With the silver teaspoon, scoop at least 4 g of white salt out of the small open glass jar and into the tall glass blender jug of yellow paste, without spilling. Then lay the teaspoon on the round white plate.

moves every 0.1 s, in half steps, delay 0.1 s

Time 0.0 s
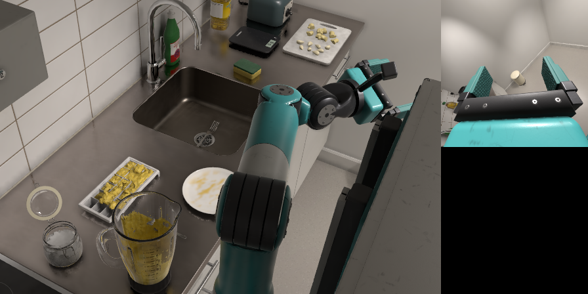C542 R595642455589509545540533415094e520633366

hold
R497508509505498504500
R494518523512494511496
R487534542521492522500
R483546554528490529496
R472562568537486538500
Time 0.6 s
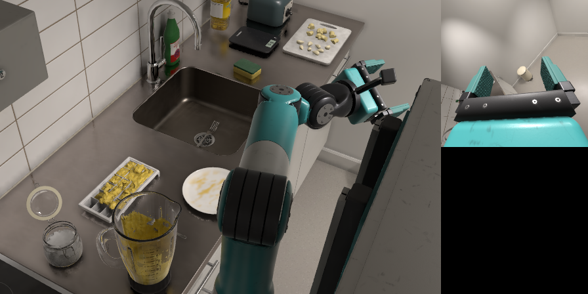C542 R592649463585514551539550423086e521632370

R467574574543486548497
R458584579544488557500
R455586574542490561496
R451588567540492565500
R447590562537496569496
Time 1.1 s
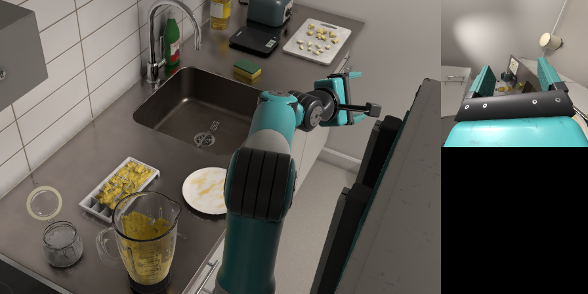C542 R582670482568530567509587452079e523632380

R445590555533500569500
R443590549529504571497
R442588542525506572500
R440586536521508572497
R437586528519512574500
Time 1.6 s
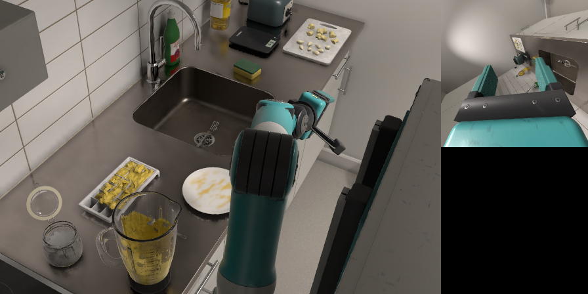C542 R567693494546548574452584475069e525632391

R437584524515516576496
R435580518513518575500
R437576512508520571497
R434574509503522572500
R434572505502524573497
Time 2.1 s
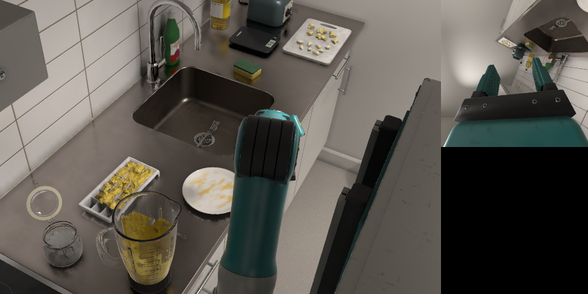C542 R551713498522564574407538495062e527634401

R433568500499528572500
R433566496495530570497
R434564493491530570500
R436558489488532567497
R435554485485534569500
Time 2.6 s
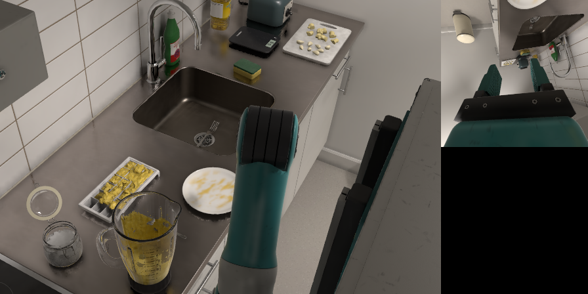C542 R532732497495574567407472525053e528637410

R434552483481534567497
R439546480479534563500
R438544478478536562497
R439542475474538562500
R438538474471538562497
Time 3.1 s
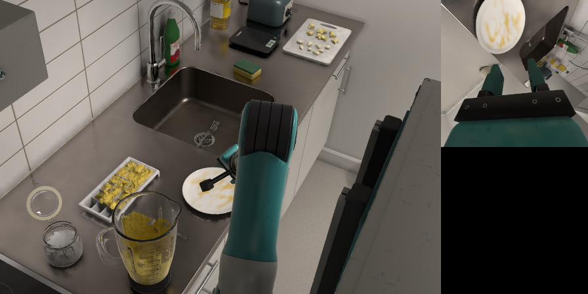C542 R517742492474578558443440556047e530641418

R439534472469538558500
R439532472468538557497
R441530471465538556500
R441526471460538557497
R443524470458538553500
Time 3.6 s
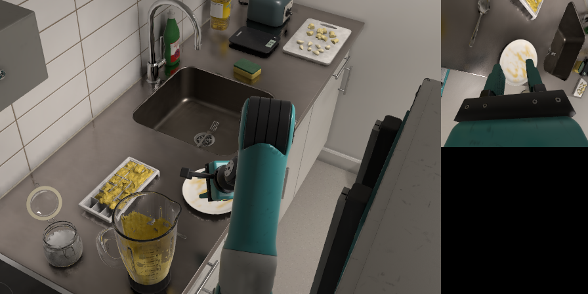C542 R501751484453575546500447585038e530646427

R444524472457536551497
R444526472455536553500
R443528475454536551500
R448538481462528544500
R452556493475518535500
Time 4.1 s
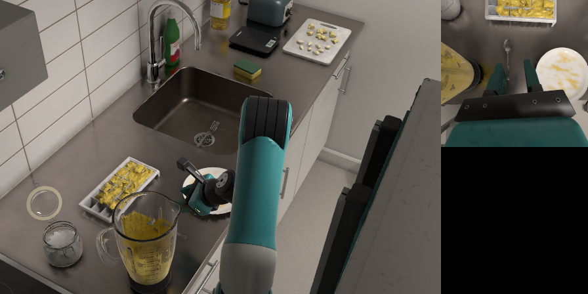C542 R486759478433565536543495590035e531655439

R468558502490510521500
R479546504498506511500
R492524503
R497512502501500502500
hold
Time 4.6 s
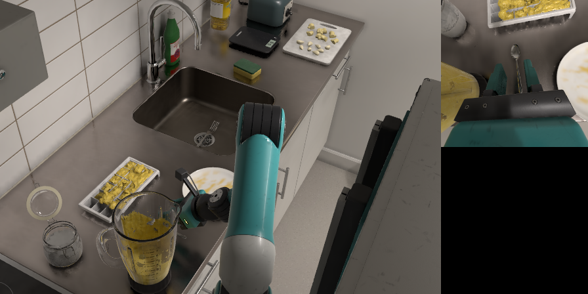C542 R482768478429561537547500589035e531667450

hold
R500502500
R498510501
R494520502
R489536505
R485550507500502500495
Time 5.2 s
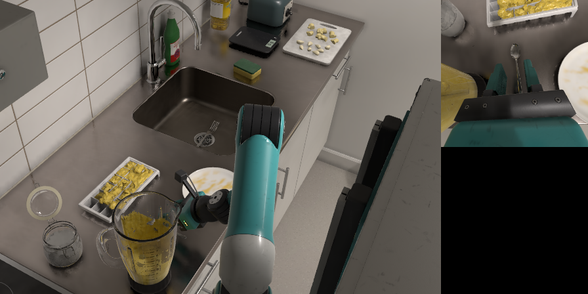C542 R481772479429560537546500589035e530671453

R484556505
R486552504500500500496
R491540504
R495528503502500499494
R498514501
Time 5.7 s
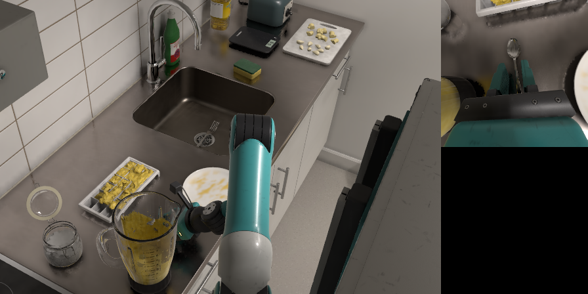C542 R478783480429560537547500588020e528682460

hold
R500502500
R500502500500500500480
hold
hold
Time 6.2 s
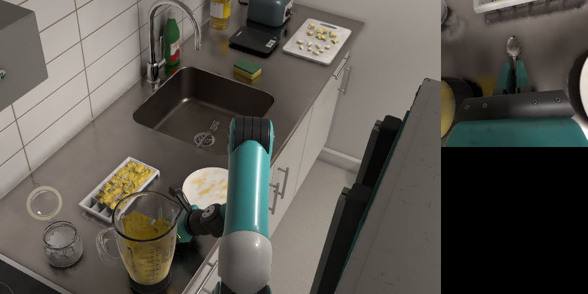C542 R478784480429560537547500588006e528683460

hold
hold
hold
R492494503498496497500
R483480506494492494500
R470458510489488486500
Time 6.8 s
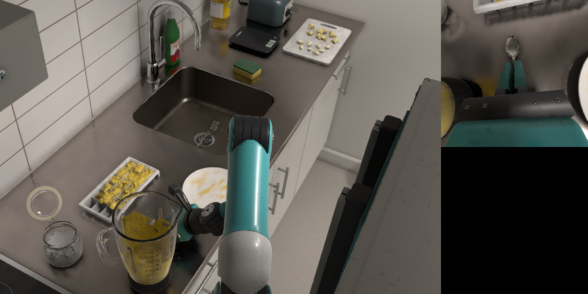C542 R475781481430563533544501590006e526680458

R465440513487488480500
R460424516487492475500
R465422516487496473500
R463416512492498472500
R458414508494496473500
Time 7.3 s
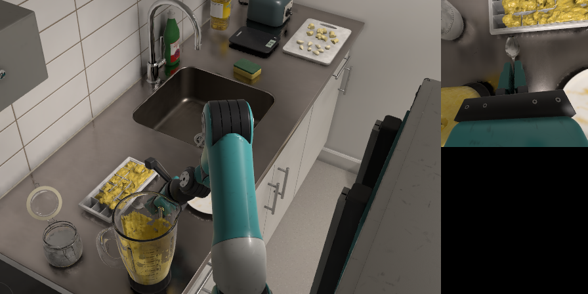C542 R467764485443579523539502592006e512657441

R443420496495488474500
R431428485496476476500
R417442468498462478500
R411452458499450479500
R409458447499446479500
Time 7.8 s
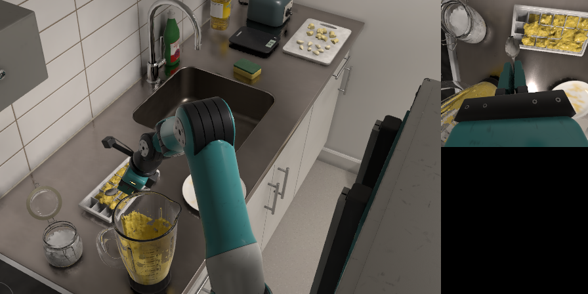C542 R446746478459591506509498600006e500649428

R414456441500444481500
R418456436500446481500
R426464436500450481500
R435494444500460486500
R447526455501472490500
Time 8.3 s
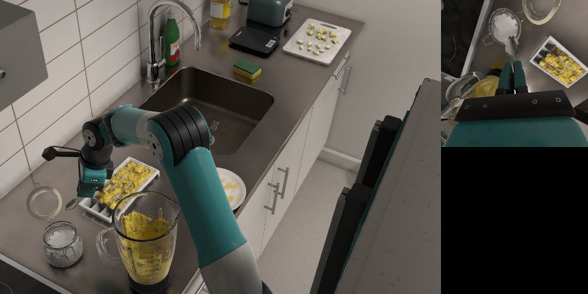C542 R427739462474596492467499594006e489650421

R468538476500488496500
R485530488499496498500
R496518498
hold
R498502501
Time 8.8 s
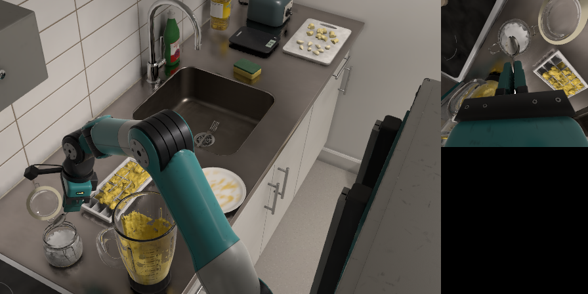C542 R424745460476597490464500593006e484653422

hold
hold
hold
R500504500501500497500
R500510500503500493500
R499518498506500487500
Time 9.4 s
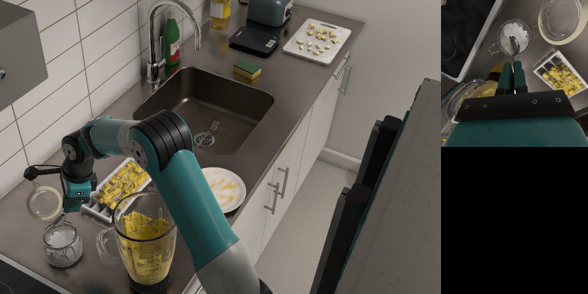C542 R424746460479597492464500593006e483654422

R497524499509500480500
R494532499511500476500
R494538499510500475500
R491540497511500476500
R490542495508500478500
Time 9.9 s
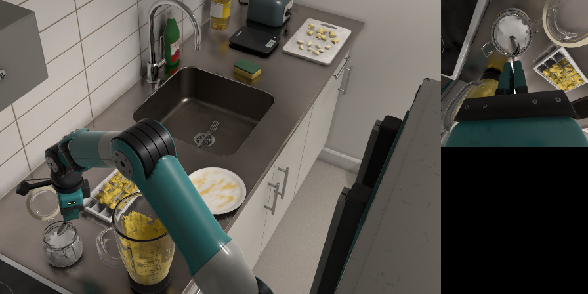C542 R422755460500600500464500593006e474659421

R488536496506500484500
R489532498503500491500
R487528494502500496500
R487526494502500499500
R487524494
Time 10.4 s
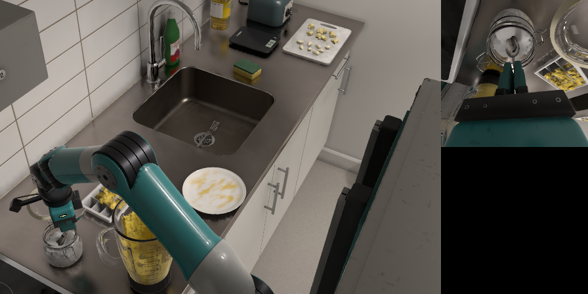C542 R419763459506600502464500593006e466666420

R487522494
R487520494499500503500
R487520494498500504500
R488516496497500509500
R492510498494500513500
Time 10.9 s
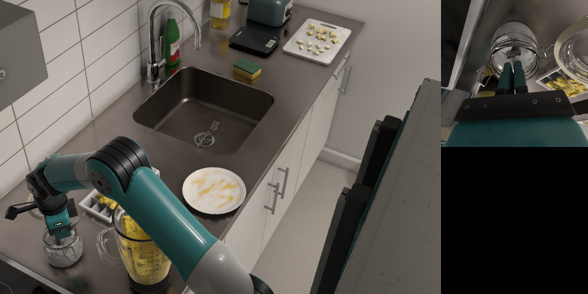C542 R416768457503600501464500593006e464669421

R499500498493500519500
R503490501492500522500
R507482503491500520500
R508482505493500519500
R509482503491500520500
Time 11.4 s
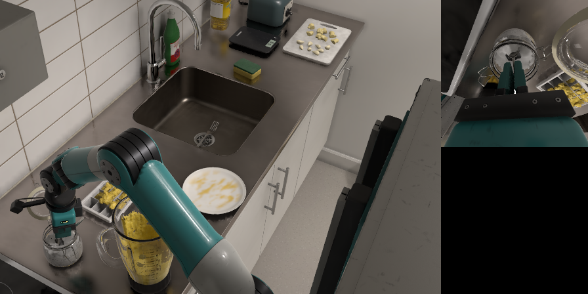C542 R416766458486599495464500593006e470665425

R512484504491500523500
R515490505489500524500
R516490506490500525500
R516494506490500528500
R516496506490500528500
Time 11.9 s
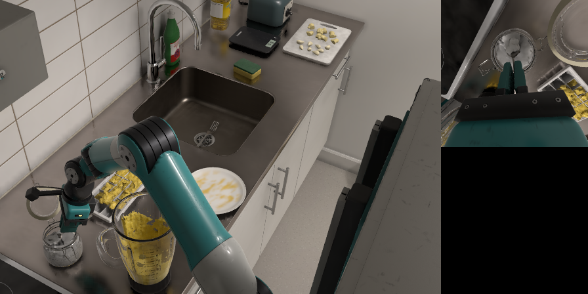C542 R420763459463592486464500593006e479662430

R515496505490500528500
R513496506490500528500
R513496506488500529500
R512496504488500529500
R509496503488500529500
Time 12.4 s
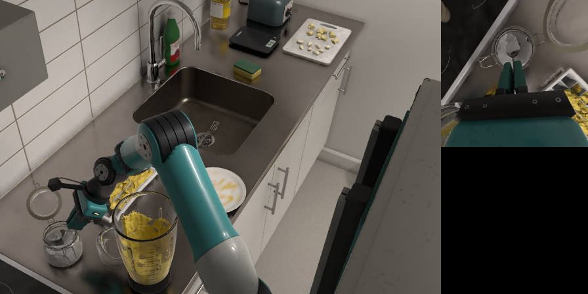C542 R423762460443579478464500593006e487665438

R508496502490500528500
R508496502490500528500
R506494501489500526500
R504496502490500525500
R504496502491500523500
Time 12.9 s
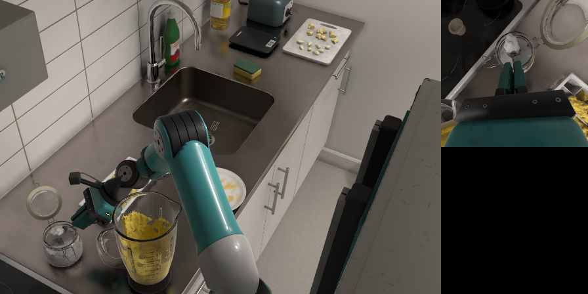C542 R425760461426561472464500593006e492671447

R502496499492500517500
R500498500495500510500
hold
hold
hold
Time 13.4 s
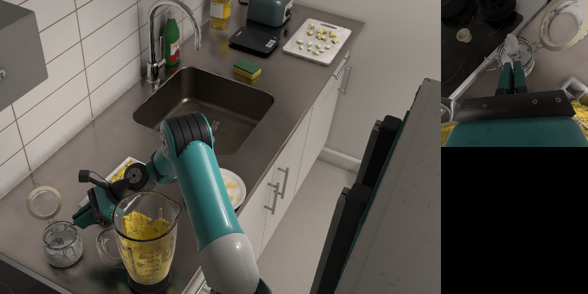C542 R425760461421553469464500593006e494675450

hold
hold
R500500500497502495500
R502502499493506490500
R503502498491512482500
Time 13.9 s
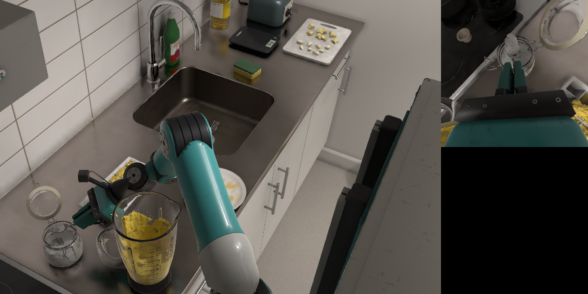C542 R425760461422555470466504594006e494674449

R503502498488514477500
R501502497486516478500
R501502497488514482500
R502500499501500494500
R499500503517486504500
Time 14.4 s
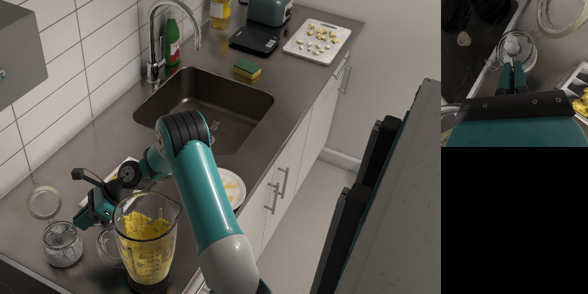C542 R426761460429564472477515596006e492669445

R499502506529474512500
R498500504538466514500
R499500506538466514500
R498498504529472512500
R499498503512488511500
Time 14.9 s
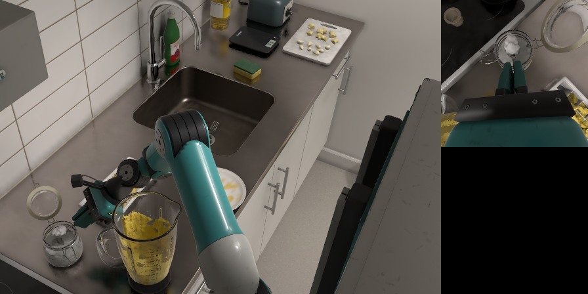C542 R425761462428564472452484586006e492670446

R500498500492504510500
R501498497477514508500
R502496496469518508500
R502496496474514507500
R501496497483510506500
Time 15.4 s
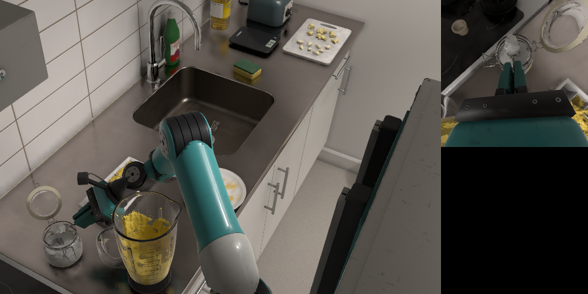C542 R426760461422554469462497592006e494674450

R500500500491504504500
hold
R500500500
hold
hold
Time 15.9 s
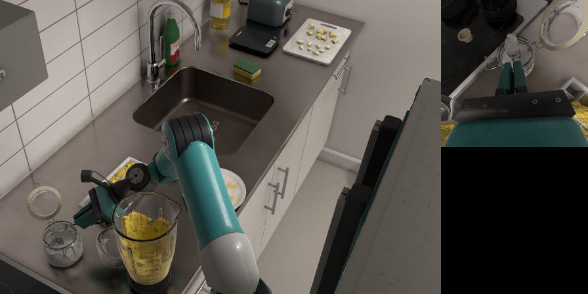C542 R426760461420551468463500593006e495676451

hold
R500492500
R502486499
R502480499
R503474501
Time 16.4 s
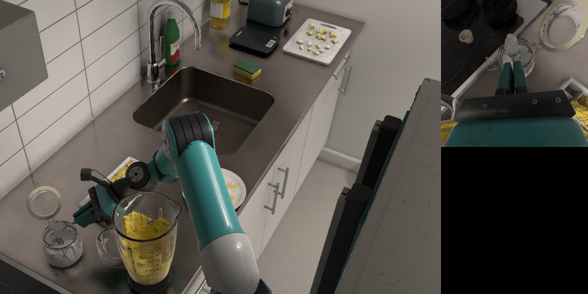C542 R426757461420551469463500593006e495674450

R504462500497500499500
R506450498
R505440497497500499500
R506432498497500499500
R509428499
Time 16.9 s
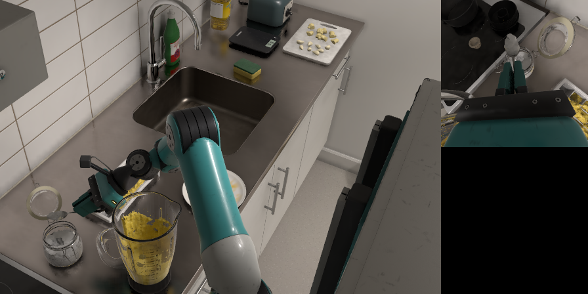C542 R427743461421551468464502593006e498665444

R511424498497500499500
R514424496
R519426497497500499500
R528430496497500499500
R538436492
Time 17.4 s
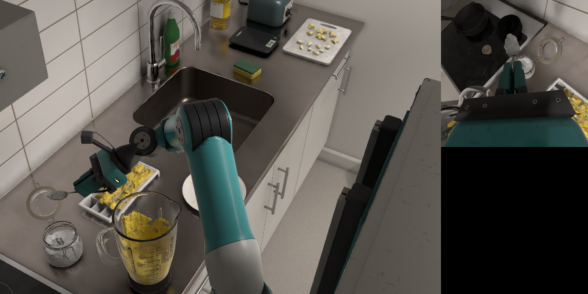C542 R433724460421551467464505593006e504655436

R549448487
R558460486
R565474487
R571484485501500497500
R573492484
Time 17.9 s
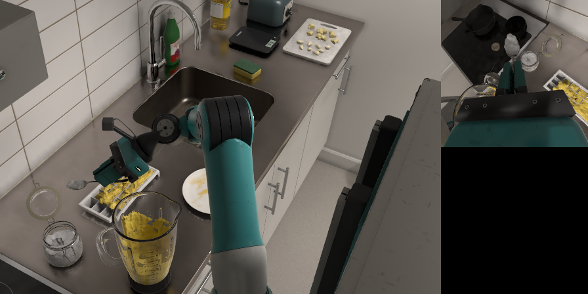C542 R447716457421552467464505593006e514647429

R576498485502500499500
R577504486503500501500
R573506484504498500500
R571508485503498498500
R570510486503500498500
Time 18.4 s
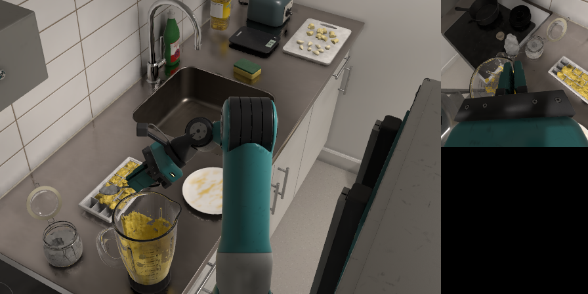C542 R466716453421553468464502593006e524643424

R565510487503500498500
R555510489
R544508491502500499500
R534506494
R525504494502500499500
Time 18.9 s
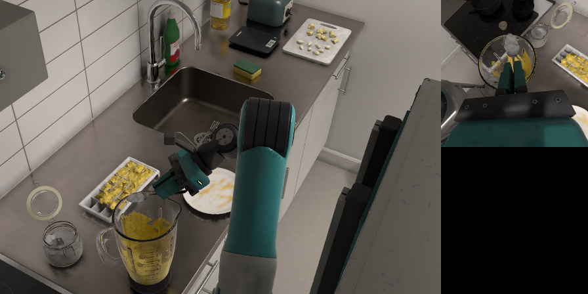C542 R480718451421554470465501594006e530642421

R513502499
R506500498
hold
hold
hold
R499500498502500496500
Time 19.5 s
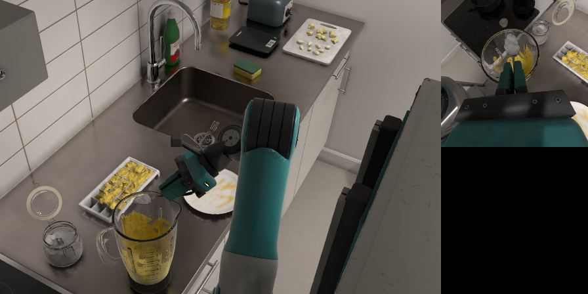C542 R482719450422555470465500594006e531642420

R498502497505500492500
R497502492506500484500
R498502489506500477500
R497502485509500470500
R496506486513500468500
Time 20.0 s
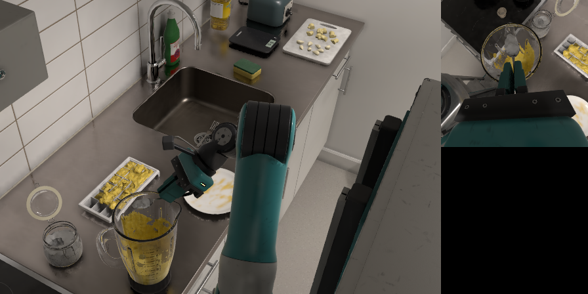C542 R481719448433570474465501594006e527638412

R496508486515500464500
R495512489515500464500
R495514489513500465500
R495516492513500465500
R495516492513500465500
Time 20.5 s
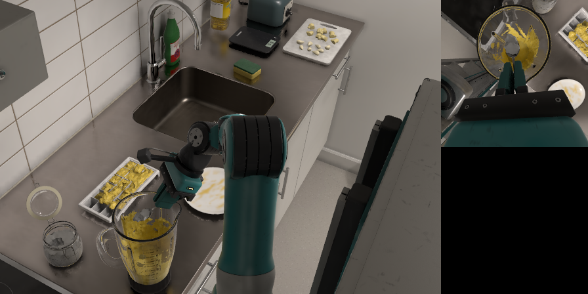C542 R480723445459590484465500593006e521633398

R493518493513500465500
R494520494513500465500
R492520495513500465500
R492520495513500465500
R491522497513500465500
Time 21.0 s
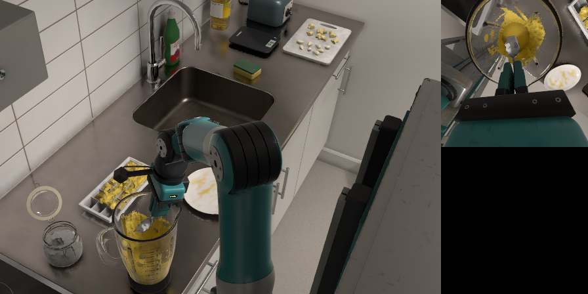C542 R478728444485599494464500593006e517633393

R491524497513500465500
R491524497513500465500
R492520498513500465500
R491516497513500465500
R491510497513500465500
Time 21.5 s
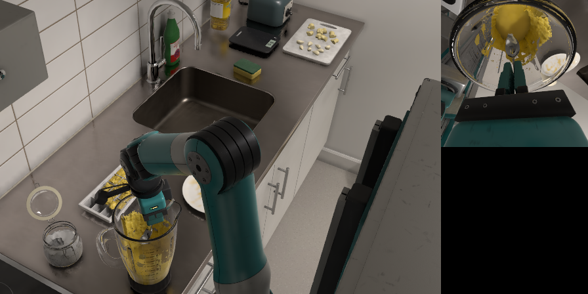C542 R476733443516598506464500593006e507634396

R491504497513500465500
R491498497513500465500
R490494495513500465500
R491492497511500469500
R492494495510500472500
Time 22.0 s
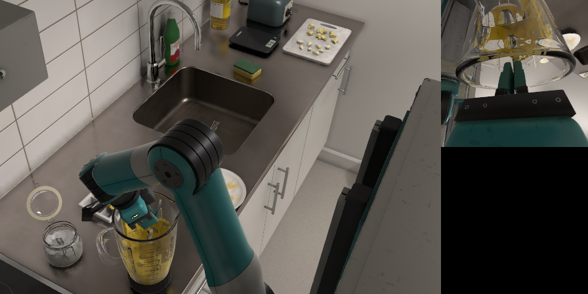C542 R473733442544588517465500594006e493639397

R495496496509500480500
R496498498506500487500
hold
hold
hold
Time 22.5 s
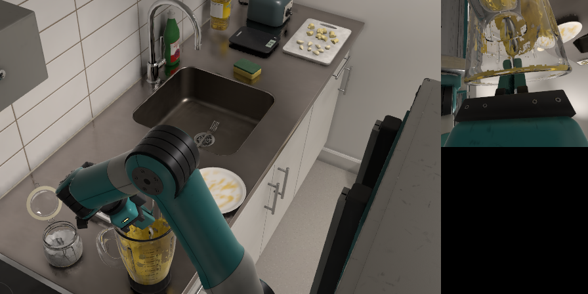C542 R473732442554582520465500594006e487641397

hold
hold
hold
hold
hold
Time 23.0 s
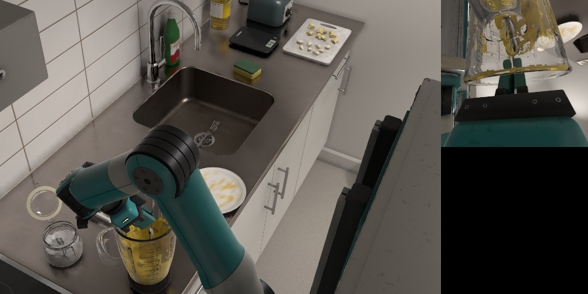C542 R473732442553582520465500594006e487641397

hold
hold
hold
hold
hold
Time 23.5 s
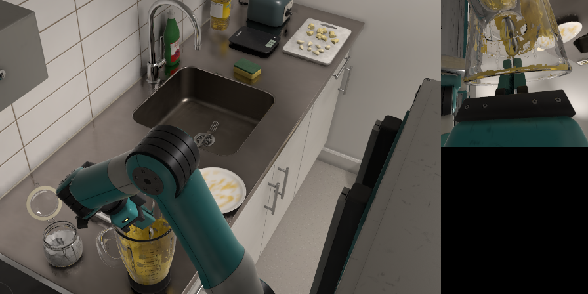C542 R473732442553582520465500594006e487641397

hold
hold
hold
hold
hold
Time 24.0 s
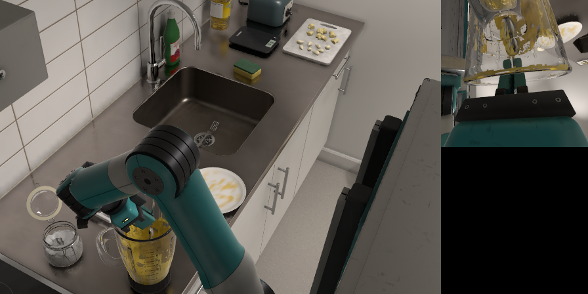C542 R473732442553582520465500594006e487641397

hold
hold
hold
hold
hold
